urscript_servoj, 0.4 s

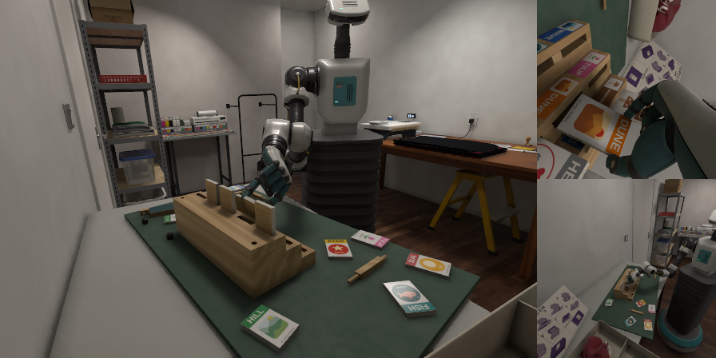R joints 27 3 95 -3 -61 -67, 631 -310 159, 55 -64 -54, 71 69 -10, 34, tips 15 12 124, 16 78 125, 6 45 63, -10 43 56, -22 42 51. Torso joints 395. Base. Camera 1225 -245 387, -96 -6 -29, -5 100 -4
servoj([0.4631, 0.0548, 1.6633, -0.0552, -1.0622, -1.1742])
rq_move(164)
set_thumb([0.015, 0.012, 0.124])
set_index([0.016, 0.078, 0.125])
set_middle([0.006, 0.045, 0.063])
set_ring([-0.010, 0.043, 0.056])
set_little([-0.022, 0.042, 0.051])
set_torso([0.395])
set_base([0.000, 0.000, 0.0000])

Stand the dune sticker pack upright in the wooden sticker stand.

servoj([0.4638, 0.0537, 1.6443, -0.0631, -1.0359, -1.1511])
rq_move(205)
set_thumb([0.016, 0.028, 0.123])
set_index([0.017, 0.063, 0.123])
set_little([-0.021, 0.042, 0.051])
